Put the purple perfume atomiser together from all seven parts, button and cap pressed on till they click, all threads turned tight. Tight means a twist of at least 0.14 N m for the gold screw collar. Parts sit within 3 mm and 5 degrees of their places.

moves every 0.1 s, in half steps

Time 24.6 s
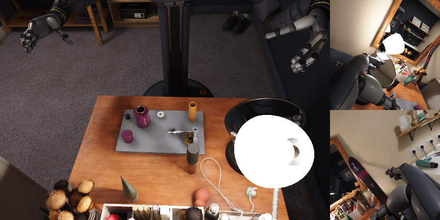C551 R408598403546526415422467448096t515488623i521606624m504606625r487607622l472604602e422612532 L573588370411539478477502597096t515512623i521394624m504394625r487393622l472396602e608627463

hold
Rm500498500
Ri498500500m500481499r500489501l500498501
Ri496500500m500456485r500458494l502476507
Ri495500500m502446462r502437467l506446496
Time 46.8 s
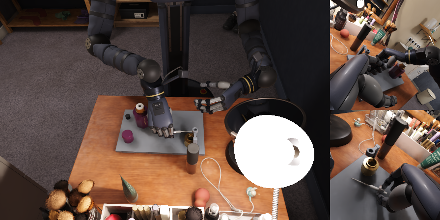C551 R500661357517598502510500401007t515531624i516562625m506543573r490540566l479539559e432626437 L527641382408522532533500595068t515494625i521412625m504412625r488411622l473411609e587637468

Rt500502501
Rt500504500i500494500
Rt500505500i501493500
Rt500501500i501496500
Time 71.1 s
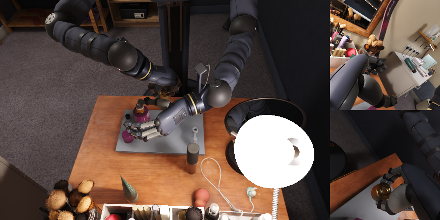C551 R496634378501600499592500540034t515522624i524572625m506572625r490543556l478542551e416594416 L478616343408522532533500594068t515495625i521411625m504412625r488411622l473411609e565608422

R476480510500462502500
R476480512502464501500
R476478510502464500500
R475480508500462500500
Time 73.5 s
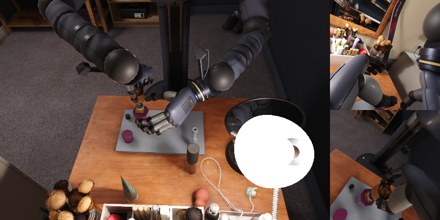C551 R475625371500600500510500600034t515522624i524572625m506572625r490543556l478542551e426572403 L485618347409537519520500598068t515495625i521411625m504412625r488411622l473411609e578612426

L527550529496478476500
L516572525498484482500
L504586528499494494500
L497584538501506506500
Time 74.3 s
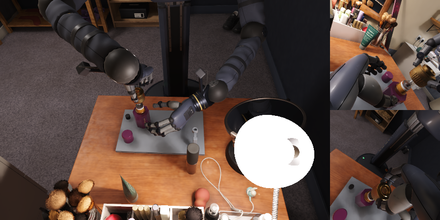C551 R475625371500600500510500600034t515522624i524572625m506572625r490543556l478542551e426572403 L486646364408529526527499596068t515495625i521412625m504412625r488411622l473411609e582625440

L492518527502516518500
L495510515503510512500
L499504506
hold
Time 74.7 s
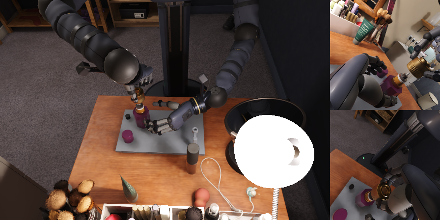C551 R475625371500600500510500600034t515522624i524572625m506572625r490543556l478542551e426572403 L485647367408522532533500594068t515495625i521411625m504412625r488411622l473411609e577627442

hold
hold
L485506506
L472512511t500501500i500501500r500501500l500499500
L470512511t500496500i500504500m500502500
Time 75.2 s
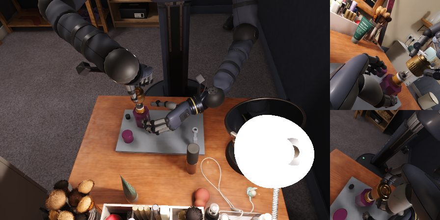C551 R475625371500600500510500600034t515522624i524572625m506572625r490543556l478542551e426572403 L482649368408523532533500594068t515495625i521412625m504412625r488411622l473411609e575628443

L472510511t500499500i500501500m500501500
L476510510t500494500i500504500m500502500
L479508507t500501500i500499500m500499500e489500496
L488506503m500499500
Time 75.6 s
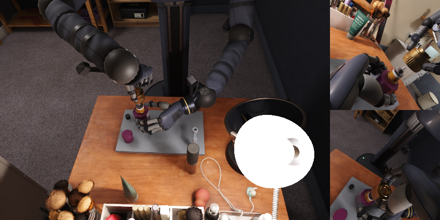C551 R475625371500600500510500600034t515522624i524572625m506572625r490543556l478542551e426572403 L476651370408522532533500594062t515491625i521415625m504413625r488412622l473410609e571628443

L496502501
L499500502500502500500
Lt500497500i500505500m500504500r500504500l500504500
Lm500505500r500505500
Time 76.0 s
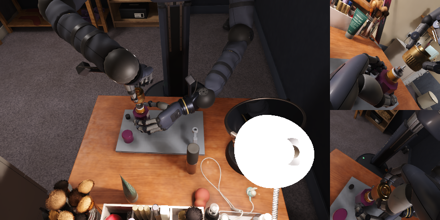C551 R475625371500600500510500600034t515522624i524572625m506572625r490543556l478542551e426572403 L476651370408523533534500594065t515493625i521414625m504413625r488413622l473412609e571628443

Lt500496500i500506500m500505500r500505500l500504500
Lt500497500i500505500m500505500r500505500l500505500
Lt500497500i500505500m500505500r500505500l500505500
Lt500497500i500505500m500505500r500505500l500505500
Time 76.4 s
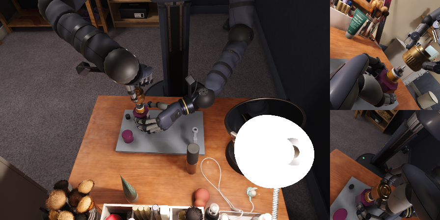C551 R475625371500600500510500600034t515522624i524572625m506572625r490543556l478542551e426572403 L476651370408523533534500594054t515489625i521421625m504420625r488420622l473419609e571628443

Lt500496500i500499500m500505500r500505500l500505500
Lt500496500i500498500m500505500r500505500l500505500
Li500503500m500501500r500505500l500504500
Lt501483498i500510499m500504499r500502500
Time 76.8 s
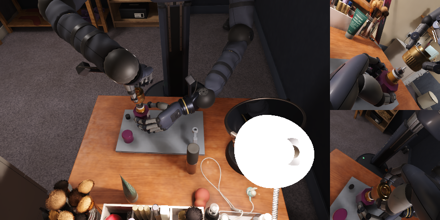C551 R475625371500600500510500600034t515522624i524572625m506572625r490543556l478542551e426572403 L476651370408523533534500594050t515488625i521422625m504423626r488424622l473425609e571628443

Lt502471494i500516498m500507498r500503499
Lt502468492i499515497m500508498r500505499
Lt502467491i499518496m500511497l500502500
Ll500503500
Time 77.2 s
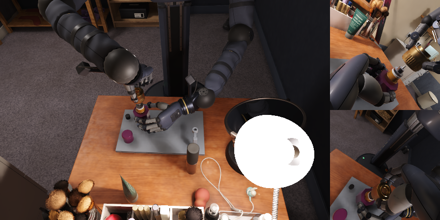C551 R475625371500600500510500600034t515522624i524572625m506572625r490543556l478542551e426572403 L476651370408523533534500594046t516484624i521424625m504423625r487424622l473426609e571628443

Li500519496l500503500
hold
hold
R500510500e500498500
R498522500e501494498
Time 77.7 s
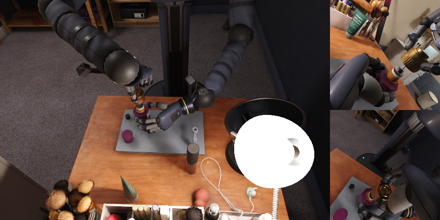C551 R475627371500600500510500600034t515522624i524572625m506572625r490543556l478542551e426572403 L476651370408522533534500594046t516484624i521424625m504424625r487424622l473429609e571628443

R498530500e503498497
R500536500e506508499
R500538500e508514498
R500536500
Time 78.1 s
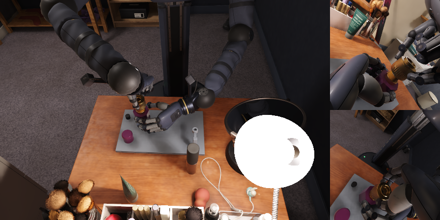C551 R475635371500600500510500600034t515522624i524572625m506572625r490543556l478542551e427573403 L476651370408522533534500594046t516484624i521424625m504424625r487424622l473429609e571628443

R500526502 Lt500468492
R500516500
R500510500
R500508500
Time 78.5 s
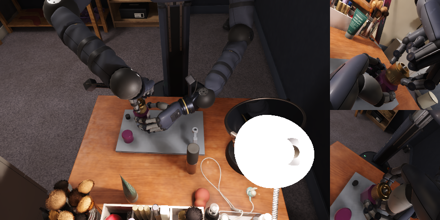C551 R475639371500600500510500600034t515522624i524572625m506572625r490543556l478542551e428575403 L476651370408523533534500594046t515485624i521424625m504424625r487424622l473429609e571628443

hold
R500502500t502519496i498491498
Rt502521495i498489498m500490498
Rt502524494i498488498m500489497
R500502500500504500500t502523494
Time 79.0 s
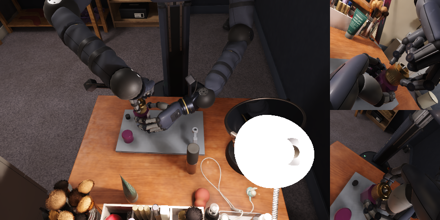C551 R475639371500600500510500600034t515523624i524572625m506572625r490543556l478542551e428575403 L476651370408523533534500594046t515485624i521424625m504424625r487424622l473429609e571628443

R498502500500522500500t502521495i499489498
R498502500500546500500t502520495i499489497m500490497
R498504499500574500500t502519495i499490497e448506524
R498504499500596500500
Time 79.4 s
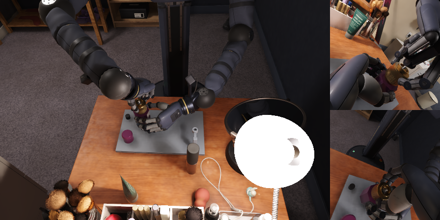C551 R475639371500600500542500591034t515523624i524572625m506572625r490543556l478542551e421576406 L476651370408523533534500594046t515485624i521424625m504424625r487423622l473429609e571628443

R498502500500604498500
R498502500500606498500t502518495i498490498e414500555
R500502498500606500500
R500502498500606500500
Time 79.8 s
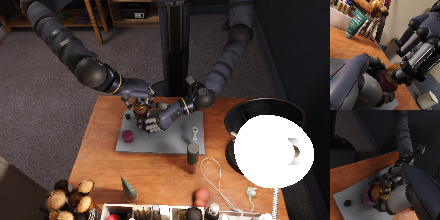C551 R475639371499600500594501534034t516523624i524572625m506572625r490543556l478542551e404577417 L476651370408523533534500594046t515485624i521424625m504424625r487423622l473429609e571628443

R500502500500598498500
R498502500498588499500e454478541 L500500500
R498502499498580500500t501518496i499491498m500492498
R500504500500574500500
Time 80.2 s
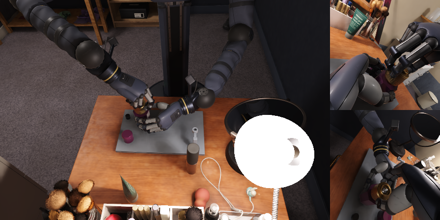C551 R475639371499600500595501468034t516522624i524572625m506572625r490543556l478542551e394573427 L476651370408523533534500594046t515485624i521424625m504424625r487423622l473429609e571628443

R500504502500570498500e486508520
R500502500500568498500e490530521
R500502500500572500500
R500504498500576500500
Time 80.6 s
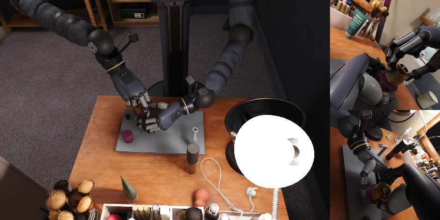C551 R475639371500600500565500424034t516522624i524572625m507572625r490543556l478542551e391577430 L476651370408523533534500594046t515485624i521424625m504424625r487423622l473429609e571628443

R500502498498584500500
R500502498499596502500
R500502498500604500500e554542459
R500502498500606500500
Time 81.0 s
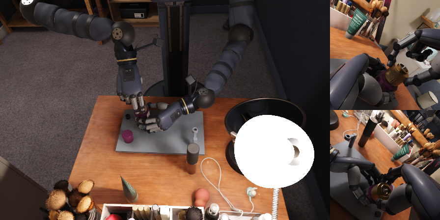C551 R475639371501600500501500400034t516522624i524572625m507572625r490543556l478542551e399585425 L476651370408523533534500594046t515485624i521424625m504424625r487423622l473429609e571628443

R500502498500606502500
R500502498500608502500e589542450
R500502498499596502500
R500502500500574502500e562510467
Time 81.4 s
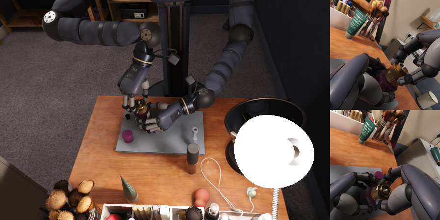C551 R475639371501600499431500427034t515522624i524571625m507571625r490543556l478542551e416594416 L476651370408522533534500594046t515485624i521424625m504424625r487423622l473429609e571628443

R498502500500550502500t501510498i499496499m500496499e535476467
R498502499500528502500t501500500i500501500m500499500e519470475
R498502499500516502500t501499500i500502500m500501500e511480485
R498502500500512502500t501498500i500503500m500503500e507482488
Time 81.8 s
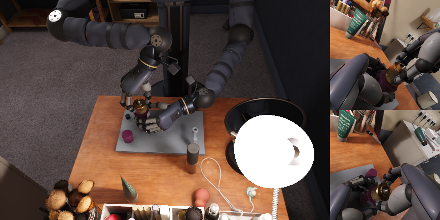C551 R475639371500600499415499447038t514519624i524572625m507572625r490543556l478542551e421589411 L476651370408523533534500594046t515485624i521424625m504424625r487423622l473429609e571628443

R500500500502496501500t501498500i500504500m500504500e498472490
R502498500502470500500t501496500i500504500m500505500r500499502l500499501e479460497
R500500500500440500500m500504500r500497503l501498505
R499500502500414500500t500498500i500502501r500499505l500499503e432462526
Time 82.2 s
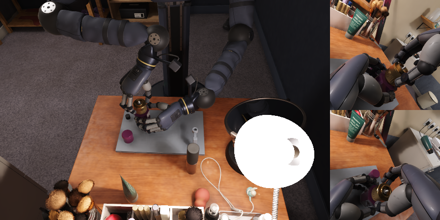C551 R475640370499600500429499430046t515515624i524577625m507577625r490542558l478541553e417582410 L476651370408522533534500594046t515485624i521424625m504424625r487423622l473429609e571628443

R499500502500398500500r500499503l501498503 Lt503468492r501506499
R500498500500392500500r500500502l501498503
R500498500501392498500r500500502
R500498502501392498500r500500502l500500502
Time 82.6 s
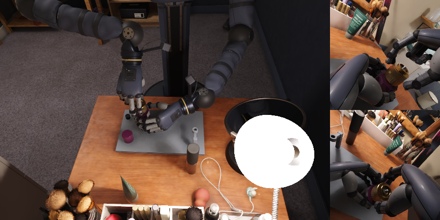C551 R475640371499600501500501400048t515515624i524578626m507578625r490541562l479538557e400575421 L476651370408523533534500594046t515485624i521424625m504424625r488424622l473429609e571628443

R500498502500400498500r500500502l500500502
R500498500500416498500r500500502
R500500500500426498500r500500502e484466512
R500498498500432498500r500500502l500501501
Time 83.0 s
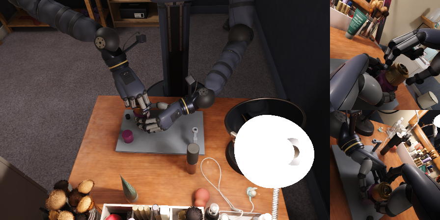C551 R475640371499600500563501422048t515515624i524578626m507578625r490541564l479538559e392568427 L476651370408523533534500594046t515485624i521424625m504424625r488424622l473429609e571628443

R499498496500436498500
R500500498500440500500
R500498498500440500500
R500500500500434500500e514530489
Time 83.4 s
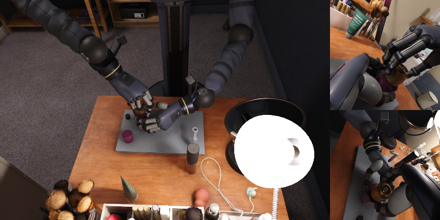C551 R475640370499600500591501459048t515515624i524578626m507578625r490541566l478539560e394565425 L476651370408523533534500594046t515485624i521424625m504424625r488424622l473429609e571628443

R500500502500428500500e518554490
R500500502500424498500
R500500500500412500500
R502500500500398500500
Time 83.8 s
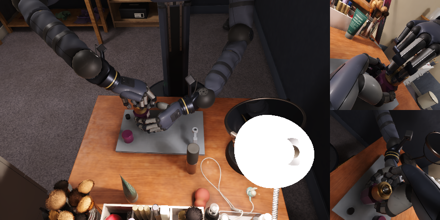C551 R475640371500600500599500517048t515515624i524578626m507578625r490541566l478539560e400574420 L476651370408523533534500594046t515485624i521424625m504424625r488424622l473429609e571628443

R504500501500392500500
R502500501500392500500
R500500500500392502500e590494444
R498500499499396502500t500504500i500495500m500496500e583482452
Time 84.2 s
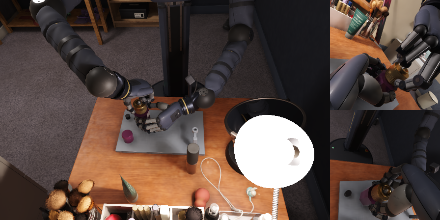C551 R475640371501600501555499584048t515515624i524578626m507578625r490541566l478539560e418576408 L476651370408523533534500594046t516485625i521424625m504424625r488424622l473429609e571628443

R500498498499414502500t500505500i500494500m500495500
R500498500499442502500t500505500i500494500m500495500
R498500500499490502500t500504500i500494500m500495500
R498500499499536502500t500504500i500497500m500495500e479498507
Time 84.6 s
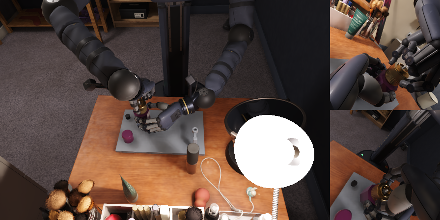C551 R475639371501600500515500599038t515519624i524572626m507573625r490541566l478539560e426575404 L476651370408522533534500594046t516485624i521424625m504424625r488424622l473429609e571628443

R498502499500572500500t499500500m500499500
R498502499500594500500t501507499i499495499m500497499l501500499e428502535
R498502500500604500500t502514497i498491498m499494498r500500497l501500497 Lt501468492i499519496m501511497
R500500500498608500500t503519496i498489497m499491497
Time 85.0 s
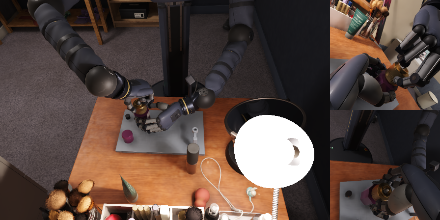C551 R475640371500600500573500568036t515521624i524571626m506572625r490541565l479539558e413575411 L476651370408522533534500594046t516485625i521424625m504424625r488424622l473429609e571628443

R500500500498608500500r500500497l501500497e419494558
R498500499500604498500t502519496i499488497m500490497r500500497l500500498
R498498499500594498500l500500498
R498500500498586500500r500500497l500500498e456474539
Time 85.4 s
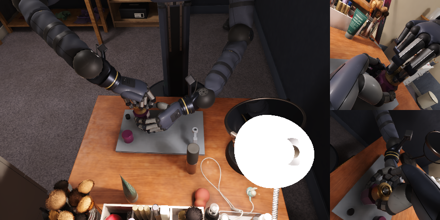C551 R475640371500600501600500499034t515521624i525570625m506571625r490541561l479539555e397573422 L476651370408523533534500594046t516485625i521424625m504424625r488424622l473429609e571628443

R500500500498578500500
R500500500498570499500r500501497l500501498
R500500500500566498500
R500500500500564500500
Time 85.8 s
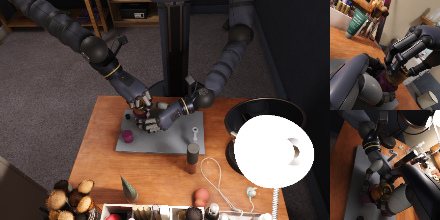C551 R475640371500600500584500446034t515521624i525570625m506571625r490541558l479540553e392569427 L476651370408523533534500594046t516485625i521424625m504424625r488424622l473429609e571628443

R500500502500566500500r499501498l500501498
R500500500500570500500
R500500498500574500500
R500500498498584500500
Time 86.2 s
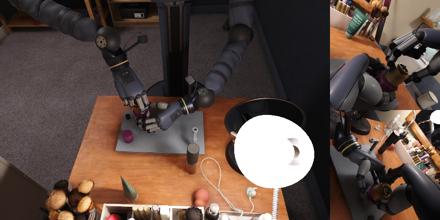C551 R475640371500600501546501411034t515521624i525570625m506571625r490542556l478541551e393573427 L476651370408523533534500594046t516485625i521424625m504424625r488424622l473429609e571628443

R502500500498594500500
R502500500500602500500
R501500498500604500500e572536446
R500500498499606502500
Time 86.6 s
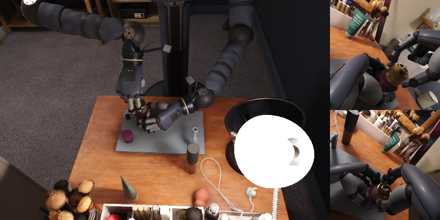C551 R475640371501600500473500404034t515521624i525570625m506571625r490542556l478541551e404582419 L476651370408523533534500594046t515485625i521424625m504424625r488424622l473429609e571628443

R500498500500604502500
R500498500500586502500e568526466
R500498500500562502500t502515497i498491498m500493498r500501500e550498470 Lt500468492
R500498500500538502500t501506499i499497499m500497499e530488479
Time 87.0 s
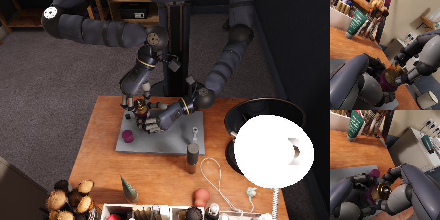C551 R475640371500600500421500439034t515521624i525570625m506571625r490542556l478541551e419587411 L476651370408523533534500594046t515485624i521424625m504424625r488424622l473429609e571628443

R500498500500520502500t500499500i500501500m500501500r500499500e517486486
R500498500500514500500t500498500i500502500m500502500r500499500
R500498500500512500500t500498500i500503500m500503500e508490492
Rt500497500i500504500m500504500
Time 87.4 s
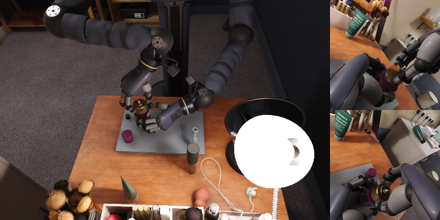C551 R475640371500600500413500450040t514518624i525572626m506573625r490542556l478541551e422584408 L476651370408522533534500594046t515485624i521424625m504424625r488424622l473429609e571628443

Rt501495500i500506500m500505500r500499502l500499503
Rt501497500m500504500r500499506
Rt500499500i499503500r500499505l501498506
R500500500500498500500t500501500
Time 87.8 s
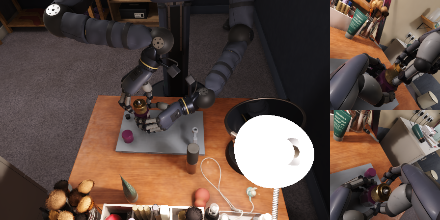C551 R475640371500600500413500451049t515514624i524578626m506578625r490540561l478540555e422584408 L476651370408523533534500594046t515485624i521424625m504424625r488424622l473429609e571628443

R500500500500480500500r500500502l500500503e487476499
R500500500500456500500r500500502l500500502e470460503
R499500502500428500500r500500502
R499500502500406500500r500500502l501500502
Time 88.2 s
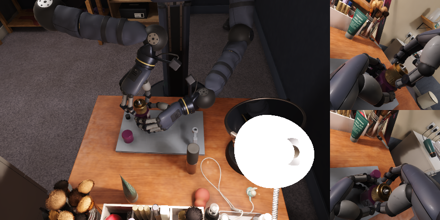C551 R475640370499600500433500425048t515515624i524578626m506578625r490540563l478539558e415578410 L476651370408522533534500594046t515485624i521424625m504424625r488424622l473429609e571628443

R500500500500394500500r500500502
R500500500500392500500r500500502
R500500502500392498500e429464556
R500498500500394498500
